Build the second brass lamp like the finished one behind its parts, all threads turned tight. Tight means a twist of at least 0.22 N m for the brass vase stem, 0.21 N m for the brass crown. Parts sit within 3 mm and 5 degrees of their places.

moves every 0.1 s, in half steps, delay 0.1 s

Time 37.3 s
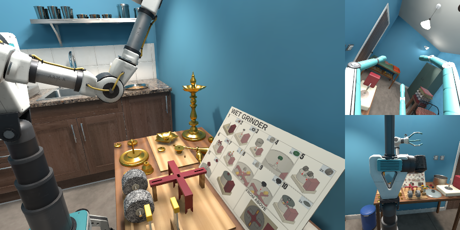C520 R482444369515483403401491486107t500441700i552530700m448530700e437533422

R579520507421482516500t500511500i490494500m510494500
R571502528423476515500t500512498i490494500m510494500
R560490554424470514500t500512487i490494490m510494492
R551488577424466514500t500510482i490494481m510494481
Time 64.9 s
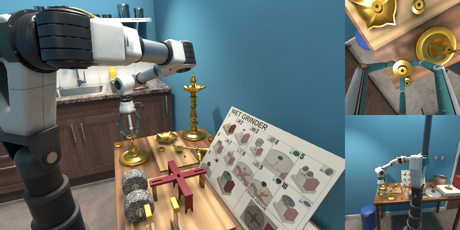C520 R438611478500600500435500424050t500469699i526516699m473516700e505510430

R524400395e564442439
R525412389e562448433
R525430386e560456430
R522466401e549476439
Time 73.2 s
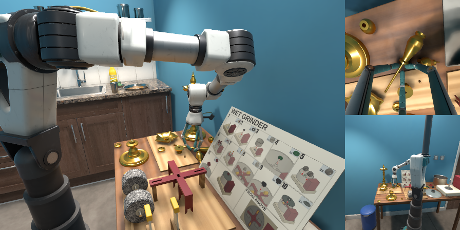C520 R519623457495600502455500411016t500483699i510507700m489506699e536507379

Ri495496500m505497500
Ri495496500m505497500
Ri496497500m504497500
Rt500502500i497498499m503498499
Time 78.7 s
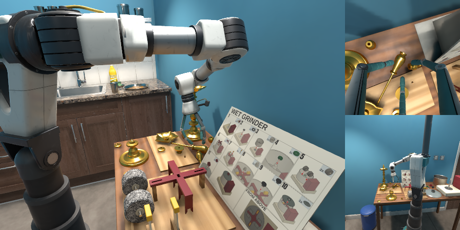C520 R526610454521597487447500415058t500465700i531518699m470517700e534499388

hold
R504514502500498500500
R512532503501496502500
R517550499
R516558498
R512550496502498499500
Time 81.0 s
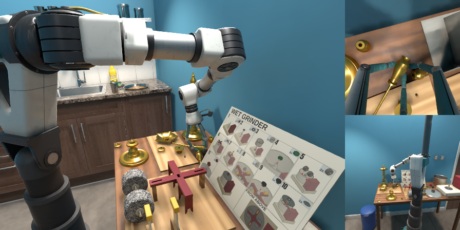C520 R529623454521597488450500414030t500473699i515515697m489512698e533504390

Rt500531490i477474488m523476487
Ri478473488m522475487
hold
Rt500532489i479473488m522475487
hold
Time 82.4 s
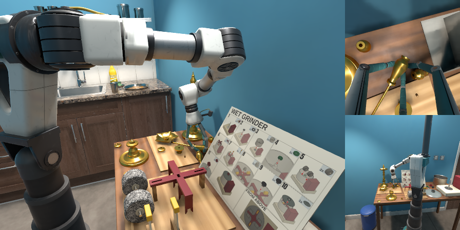C520 R529623454521597488450500414030t500471699i516512697m488509698e533504390

R496488498
R496482498t500535488i485472490m514476490
R497476500
R492462499502500503500
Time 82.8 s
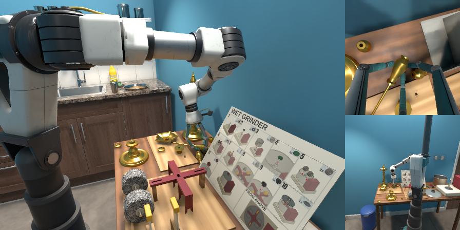C520 R529622454521597488450500414031t500470699i516511697m487508698e534504390

R483444498503500508500i486472490m513476490
R459434494512498519500e516476449
R433436489519496534500i487473491m513475489e520480426
R406442484527496547500i489474493m514475489
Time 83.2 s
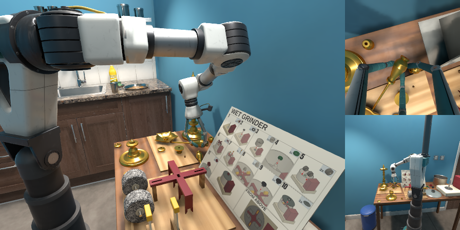C520 R526614454516598491450500413031t500469699i515510696m486508698e535501386

R396450480530496555500
R391456481533496558500
R390458482533494558500
R390460482536494558500
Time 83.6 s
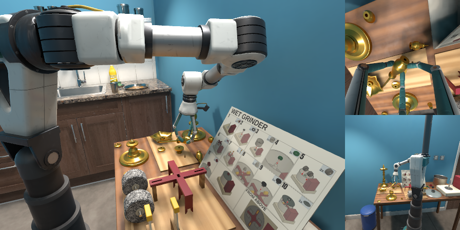C520 R507607452486599507453499412031t500468699i516510697m487507698e538500370

R390460482536496558500
R391462481533496558500
R390466482533496558500i485475491m511476491
R389468485533496558500
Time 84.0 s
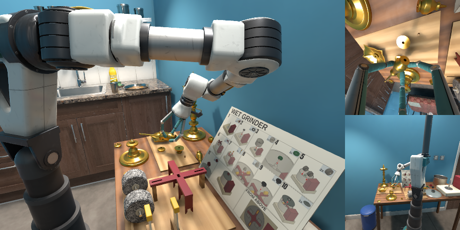C520 R486601450454586524456501410031t500469699i518509698m488507697e539503354

R388470484533496558500
R389470485533496558500
R388474484533496558500
R389474485533496555500
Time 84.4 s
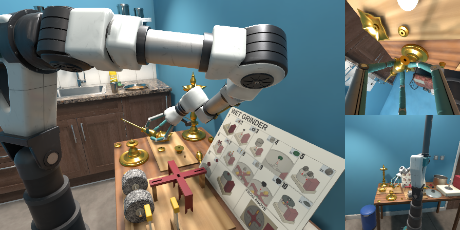C520 R466594448429561535458503409031t500469699i518509698m489506697e538507346

R390476487532498554500t500537488i484475490m509477491
R406482490529498546500
R427496491521498537500e491548515
R455504495514500522500
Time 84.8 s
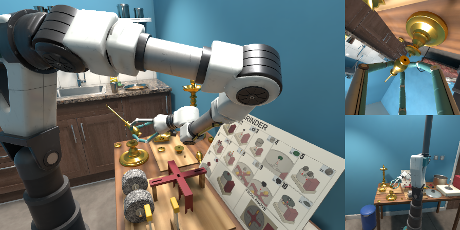C520 R448589447414531541458506409031t500469699i518509698m489506697e536516346

R475504497507500512500
hold
hold
hold
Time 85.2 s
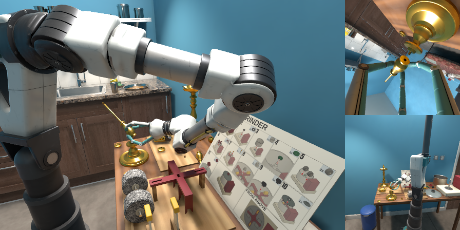C520 R444590447412522542458506409031t500469699i518509698m489506697e535520348

hold
Ri483475489m508477492
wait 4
R498498497
hold
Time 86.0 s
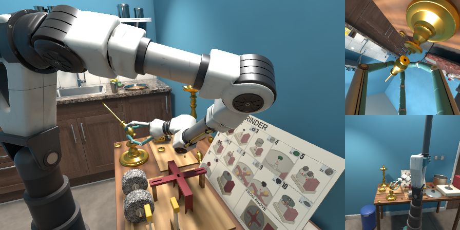C520 R444590447412523542458506409030t500469699i518509698m489506697e535520348

hold
Rt501538487m507478492
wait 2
R511482494501496494500
R524468489500490487500
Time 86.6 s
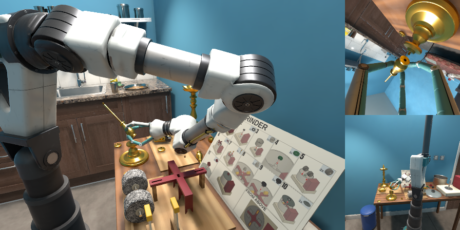C520 R444590446412523542458506409031t500469699i518510698m488507697e535520348

R548466480497482474500
R562480472496474465500
R573502470492470458500t501538487i482474489m507478493
R573520470493470455500
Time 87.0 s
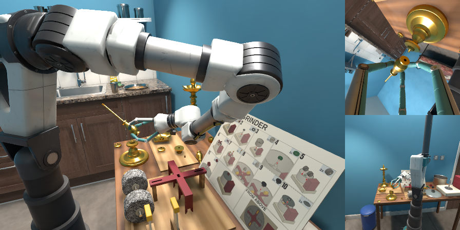C520 R450587443412533535467510406031t500469699i518510698m488507697e536514346

R572534472491470453500
R567540472493468455500
R564546475493468455500
R561548475493468455500
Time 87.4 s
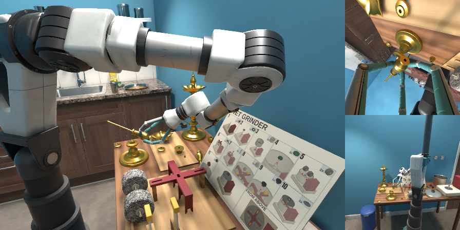C520 R463594437420557518487511402031t500469699i518510698m488507697e537509347

R561550475491468453500
R559550474491468453500e504492540
R557552476493470455500e503490543
R554552475492472458500e502492542
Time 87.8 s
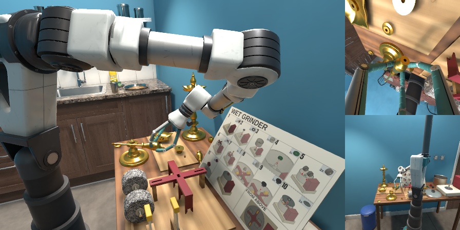C520 R475604432436577501508507401031t500469699i517510698m488507697e538509353

R541550481495478468500t501538487i482474489m506478493e499506531
R527544486497484480500e498510527
R512530493
R505512496499498496500
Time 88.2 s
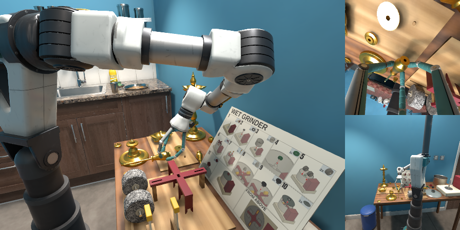C520 R484615428454588490522501403031t500469699i517510698m488506698e538508359

hold
R496494498
hold
hold
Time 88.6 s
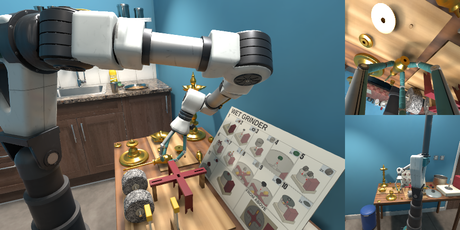C520 R485617428456589489523500403031t500469699i517510698m488506698e538509361

hold
R497496500
R497500500502500499500
R497504500
R496506498500500497500
R498506497
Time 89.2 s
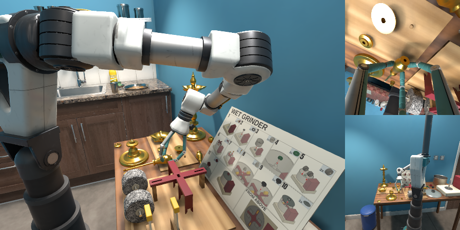C520 R485618428456589489523500403031t500469699i517510698m488506698e538509361

R499504498
R499502498
R497500500t501538487i481474489m505478494
R497500500
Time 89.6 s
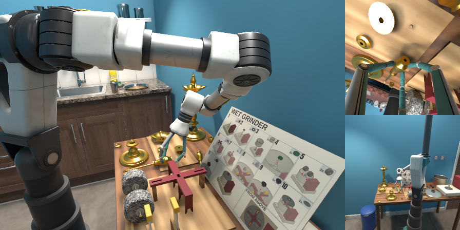C520 R485619428457590489523499403031t500469699i517510698m488506697e538509361

hold
R499494498
hold
hold
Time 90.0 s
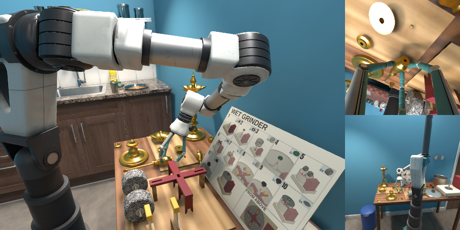C520 R485620428457590489523499403031t500469699i516510698m487506698e538510362

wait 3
R497496500
R496500498t501529491i484485493m508490496
Rt500510498i496493498m502495499
Rt500499500i501499500m499500500
Rt500498500i502499500
Rt500498500i503500500m498500500
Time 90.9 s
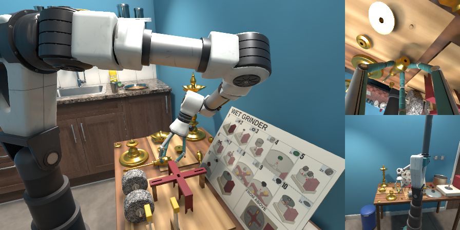C520 R485620428457590489523500403034t500467699i516512698m486507698e538510362

Rt500499500i503500500m498500500
Rt500496500i507503500m493504500
Rt500494500i510505501m488508501
Rt500494500i509504501m488508501
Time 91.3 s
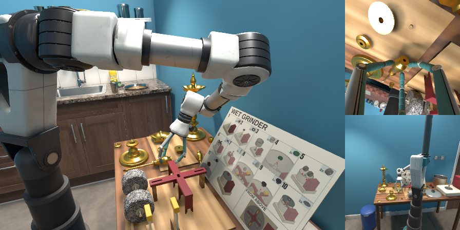C520 R485620428457590489523499403044t500462699i522514698m481510698e538510361

Rt500499500
Rt500503500m497503500
Rt500505500
Rt500505500i502501501
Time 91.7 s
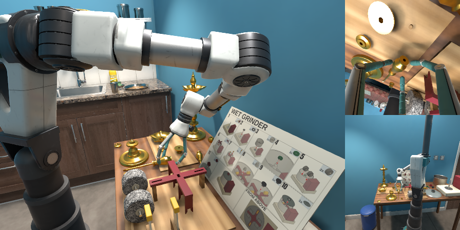C520 R485620427457590489523499403057t500461699i528516699m471517699e538510361

hold
Rt500503500i503501501
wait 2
R494480499501500492500t500501500i504502501m499501500
R490460500501500482500i505502501
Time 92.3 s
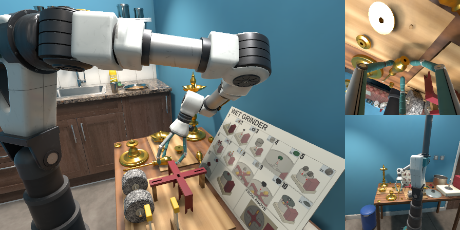C520 R485620428457590489523499403056t500465699i529517699m471517699e538510361

R481448502501500472500
R475452504500500462500i499499499
R472462507501502456500t500499500
R472470507500502452500
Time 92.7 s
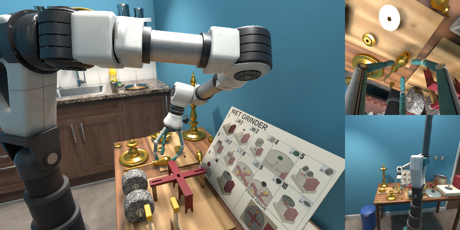C520 R483613428472596490523496403058t500465699i532518700m470518699e538506362

R472474507500502452500
R472478507500502452500
R472482507500502452500e484492599
R474484505500502452500e477496607
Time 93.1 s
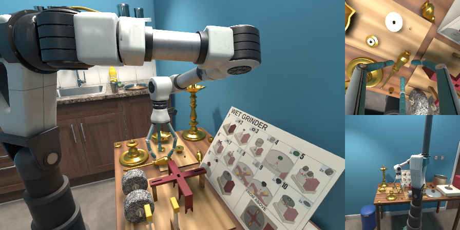C520 R481609429500600491520491402058t500464699i531518699m470518699e537504374

R475486504501502453500e465496617
R478490504503502455500e458502615
R484500502502502463500e462510591
R491506502501502472500
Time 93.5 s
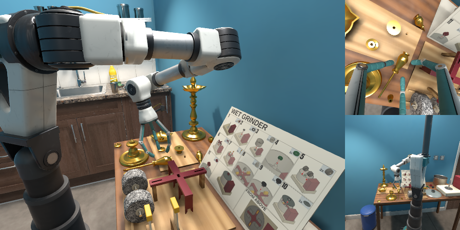C520 R479608430526596491515487402058t500464699i531518699m470518699e532504393

R497508500
hold
R499500498500500497500
hold
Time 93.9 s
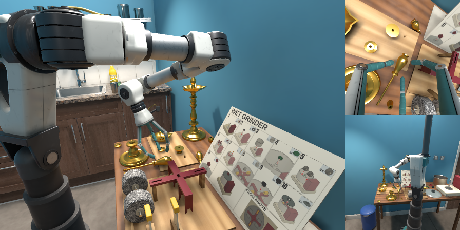C520 R479609430535593491513486402058t500464699i531518699m470518699e528506402

hold
hold
hold
R503516498500502500500
R511534494
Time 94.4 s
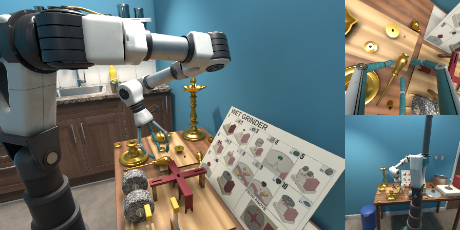C520 R479609430535593491513486402058t500464699i531518699m470518699e528506403

R517550492501504502500
R519554492
R515548493
R512536496
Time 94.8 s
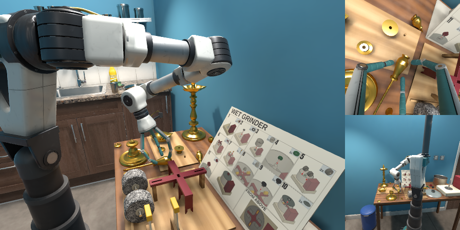C520 R482617429534594491512486402058t500464699i531518699m470518699e528509401

R505520496
hold
hold
Rt500503500i498499500m501499500
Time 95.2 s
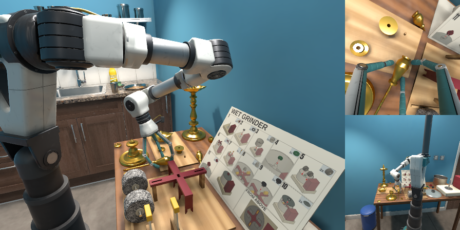C520 R483621429534594491512486402058t500464699i531518699m470518699e528511400

Rt500505500i496498500m503498500
Rt500505500
Rt500505500i496498500m503498500
Rt500505500i496498500m503498500
Rt500505500i496498500m503498500
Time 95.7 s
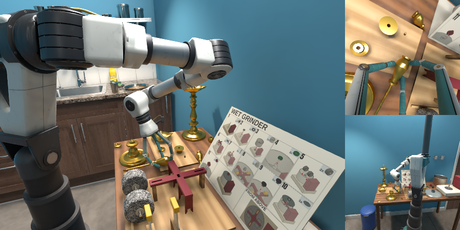C520 R483621429534594491512486402049t500470699i527516699m473516699e528511399

Rt500499500i501500500m503498500
Ri501500500m503498501
Rm503498501
Rm504497500
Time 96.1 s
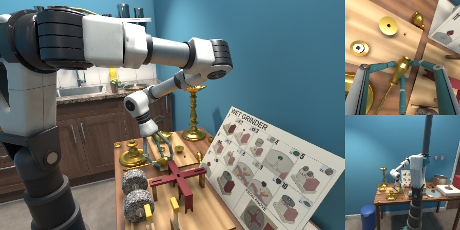C520 R483621429534594491512486402045t500471700i526516699m476514699e528511399

Rm505497500
Rt500506499i494496499m507496498
Rt500518495i479488493m521488492
Rt500528491i466480487m533480485
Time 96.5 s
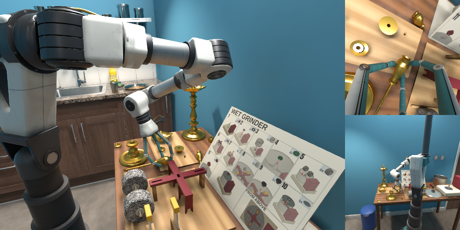C520 R483621429534594491512486402042t500471700i526515699m480512700e528511399

Rt500531489i466478485m533478483
Rt500532488i474477487m524477486
R497494500t500531489i478476488m518477488
Ri479475489m517476489
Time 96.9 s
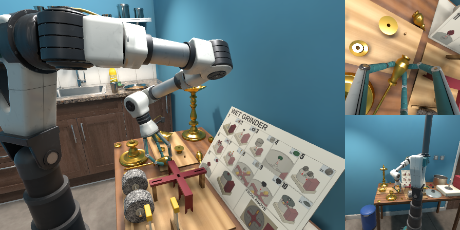C520 R483621429534594491512486402029t500472699i515515697m492512696e528512399

Ri480475489m517475489
hold
Ri481475489m516476489
hold
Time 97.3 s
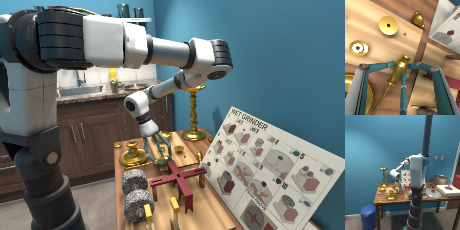C520 R484621429534594491512486402029t500471699i515513697m491510697e528512399

Ri483475489m515476490
R497492500
Ri484474490m514476490
hold
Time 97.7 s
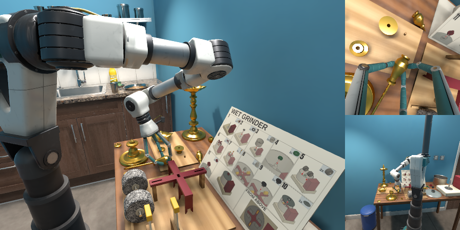C520 R484621429534594491512486402029t500470699i515512697m490509697e528511399

Ri485474490m513476491
hold
Ri486474490m511476491
hold
R497494500i487474491m510476492
R497492500
R497484500t500535488i488474491m509476492
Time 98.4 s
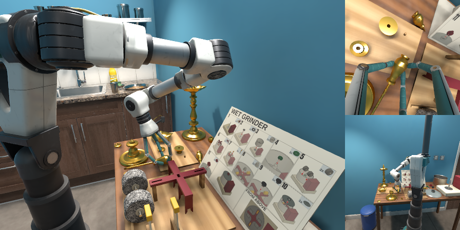C520 R484621429534594491512486402029t500469699i516511697m490508697e528511399

R497476500
R494460502502502503500
R488440504504504512500i489474491m508477492
R478426507509508531500
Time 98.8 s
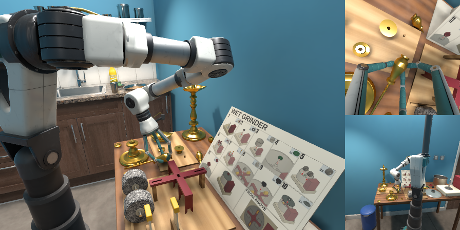C520 R483617430533594491511487402029t500468699i515510697m489507697e529510399

R467424513513514556500e548456373
R458428518518520575500e548466338
R453432521521524582500e538480328
R453436524524526585500e523494332
